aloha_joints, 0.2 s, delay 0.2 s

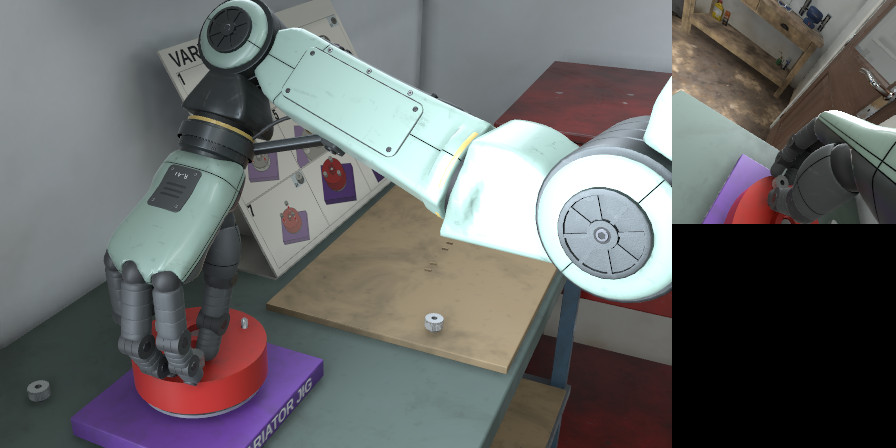R joints 10 26 79 39 -106 -87, 612 24 893, 0 0 -100, 5 100 0, 14, tips 20 39 149, 31 71 150, 9 73 150, -13 48 80. Torso joints 703. Camera 238 451 1278, 44 -79 -43, -88 -48 0
[0.182, 0.457, 1.377, 0.675, -1.855, -1.512, 0.12, 0.020, 0.039, 0.149, 0.031, 0.071, 0.150, 0.009, 0.073, 0.150, -0.013, 0.048, 0.080, 0.703]

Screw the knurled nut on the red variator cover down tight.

[0.181, 0.299, 1.623, 0.589, -1.634, -1.049, 0.00, 0.021, 0.054, 0.145, 0.030, 0.065, 0.148, 0.008, 0.068, 0.147, -0.013, 0.048, 0.074, 0.704]
